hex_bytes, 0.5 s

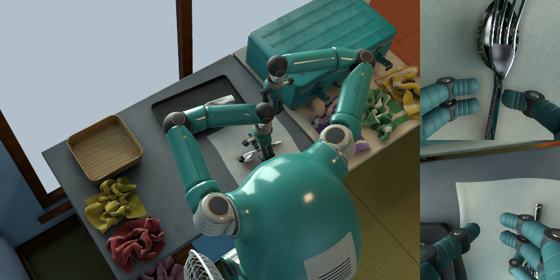R 258 1583 1116, 1 100 -3, 52 -3 -86, 22, tips 0 -20 146, 12 19 147, -12 19 147. L 222 1672 976, 4 100 -7, -50 7 86, 21, tips 0 20 130, 12 -18 131, -12 -18 131. Base. Camera 2466, 2 85 52, 100 -2 0

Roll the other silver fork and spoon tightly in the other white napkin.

800800800800800800D438008008008008008008008008008487E76AA800800800D38800800800800800800800800800800800800
